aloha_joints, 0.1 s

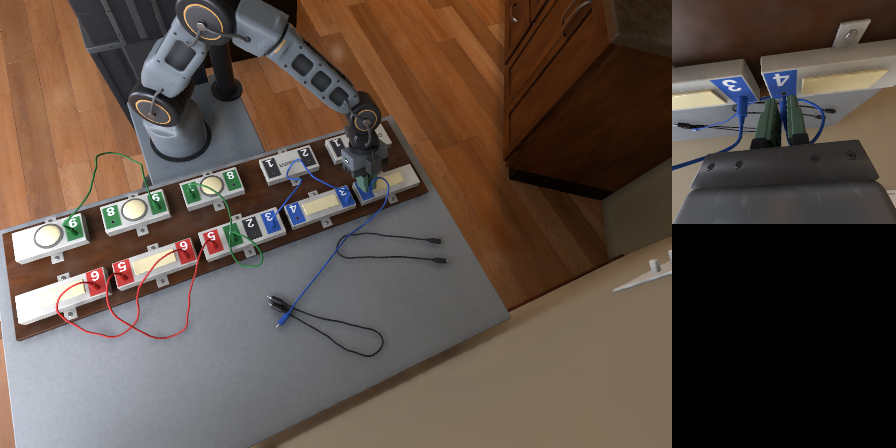R joints -54 25 102 -32 40 72, 409 378 59, 44 3 -90, -7 100 0, 11. Torso joints 403. Base. Camera 774 30 867, -33 26 -91, 41 91 11
[-0.947, 0.444, 1.775, -0.550, 0.696, 1.259, 0.12, 0.403, 0.000, 0.000, 0.000]

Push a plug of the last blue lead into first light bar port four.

[-0.947, 0.454, 1.778, -0.559, 0.685, 1.270, 0.00, 0.403, 0.000, 0.000, 0.000]
